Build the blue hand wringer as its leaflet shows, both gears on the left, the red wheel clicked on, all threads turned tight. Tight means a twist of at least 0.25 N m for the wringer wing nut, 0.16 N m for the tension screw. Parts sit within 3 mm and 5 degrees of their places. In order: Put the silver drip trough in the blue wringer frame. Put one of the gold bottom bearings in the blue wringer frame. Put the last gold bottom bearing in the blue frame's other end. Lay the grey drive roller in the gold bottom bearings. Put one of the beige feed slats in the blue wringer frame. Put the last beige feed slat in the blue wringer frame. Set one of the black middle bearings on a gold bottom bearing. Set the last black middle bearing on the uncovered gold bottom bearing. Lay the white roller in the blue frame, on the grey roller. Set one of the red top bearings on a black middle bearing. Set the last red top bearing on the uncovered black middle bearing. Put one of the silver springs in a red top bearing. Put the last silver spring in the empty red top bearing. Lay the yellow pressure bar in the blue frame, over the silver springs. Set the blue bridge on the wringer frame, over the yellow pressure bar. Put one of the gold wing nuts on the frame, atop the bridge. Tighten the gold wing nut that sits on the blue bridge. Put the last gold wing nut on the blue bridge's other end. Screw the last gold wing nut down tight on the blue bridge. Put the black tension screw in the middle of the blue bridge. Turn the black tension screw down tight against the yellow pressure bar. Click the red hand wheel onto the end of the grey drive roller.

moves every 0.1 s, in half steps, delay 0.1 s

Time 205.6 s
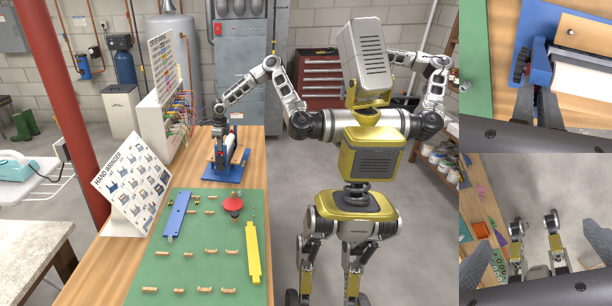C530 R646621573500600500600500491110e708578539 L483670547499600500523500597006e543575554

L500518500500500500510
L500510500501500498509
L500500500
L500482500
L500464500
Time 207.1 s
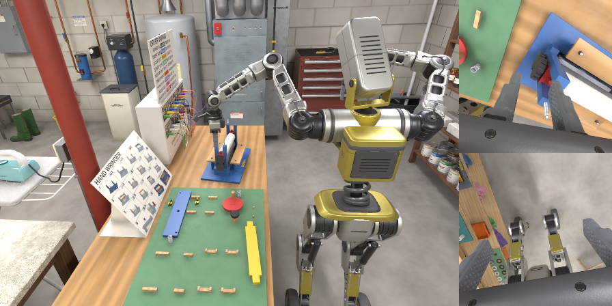C530 R646621573500600500600500491110e708578539 L479657537499600500488500599034e543572551

L516538465500462500500
L519536467500462500500
L521536468500462500500
L523536469500464500500
L522534471500464500500e488508501
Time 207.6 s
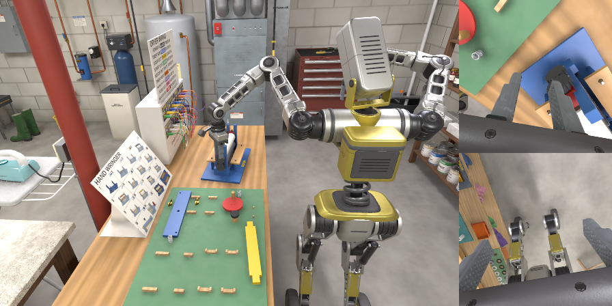C530 R646621573500600500600500491110e708578539 L484668527499600500450500587034e540576553

L524534472500462500500e487508500
L526536473500462500500e487510500
L525536470498462499500
L525534470498462499500
L526534471500462500500
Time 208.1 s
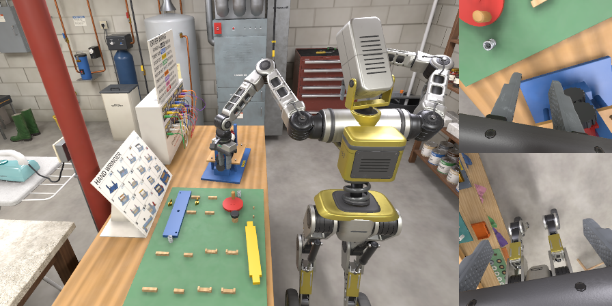C530 R646621573500600500600500491110e708578539 L489676520500600500426500567034e537578553

L528536472500462500500
L529538470500462500500
L529538470500464500500
L529538470500464500500
L530538468500464500500
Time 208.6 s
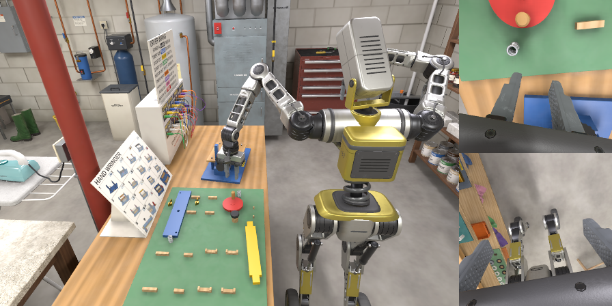C530 R646621573500600500600500491110e708578539 L497686512500600500407500537034e530582552

L527536469500466500500
L522528475500474500500
L517520484500482500500
L509510491500490500500
L504504497
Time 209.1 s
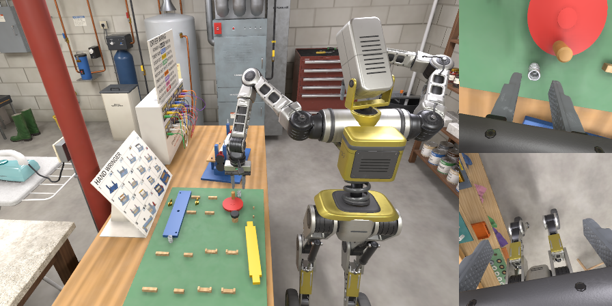C530 R646621573500600500600500491110e708578539 L503695505500600500400500510034e522586550

hold
hold
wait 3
L497502501
hold
hold
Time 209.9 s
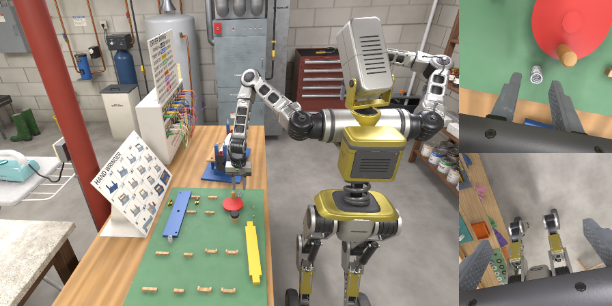C530 R646621573500600500600500491110e708578539 L504695504500600500400500509034e522587549

hold
L500516500
L500532500
L498534499
L500526500
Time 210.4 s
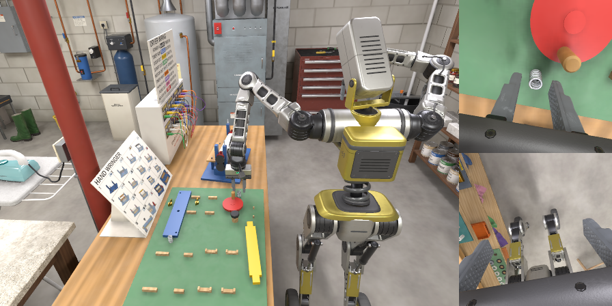C530 R646621573500600500600500491110e708578539 L503701504500600500400500509034e519591549

L500514500502500501500e488506494
hold
L500500500
hold
L500500500500500500473
hold
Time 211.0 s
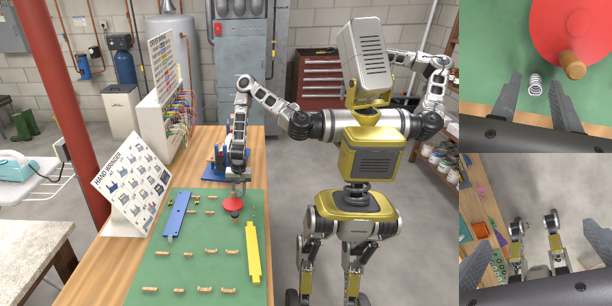C530 R646621573500600500600500491110e708578539 L503702504500600501400500509034e517592548

hold
hold
L500498500
L500484500500502500500
L501468503500504500500
L500448509500512500500
